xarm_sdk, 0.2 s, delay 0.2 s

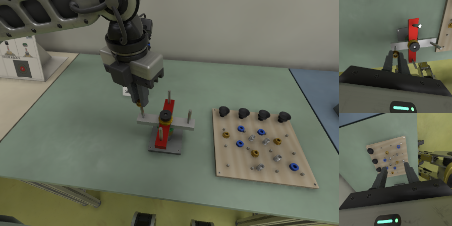R 330 -300 1052, 0 0 -100, -100 0 0, 47. L 365 110 974, 0 0 -100, -38 -93 0, 15. Base. Camera 115 9 1244, 62 7 -78, 12 -99 0
right.set_servo_cartesian([329.6, -299.8, 1052.4, 180.0, -0.1, -90.0])
right.set_gripper_position(364)
left.set_servo_cartesian([365.3, 109.9, 974.3, -179.9, 0.0, -22.2])
left.set_gripper_position(113)
base.move(0.0, 0.0, 0.0)

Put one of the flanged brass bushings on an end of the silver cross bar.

right.set_servo_cartesian([329.6, -299.8, 1052.3, 180.0, -0.1, -90.0])
right.set_gripper_position(360)
left.set_servo_cartesian([365.1, 109.9, 957.3, -179.9, 0.0, -22.2])
left.set_gripper_position(1)
base.move(-0.1, 0.0, 0.0)
